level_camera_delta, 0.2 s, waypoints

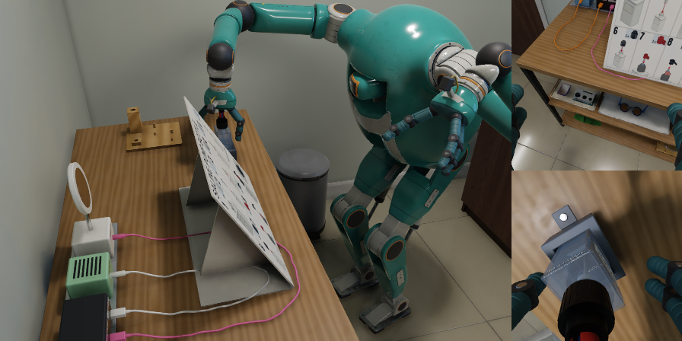R -118 666 1225, -7 100 6, -97 -8 23, 91, tips 0 -55 146, 12 53 146, -12 53 147. L 304 486 813, -68 61 -41, -50 3 87, 126, tips 0 75 145, 12 -74 147, -12 -74 147. Base. Camera 1542, -1 55 84, 100 2 0

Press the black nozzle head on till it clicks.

R504483498497500496501t500500500i500500500m500500500 L500500500 B500500500
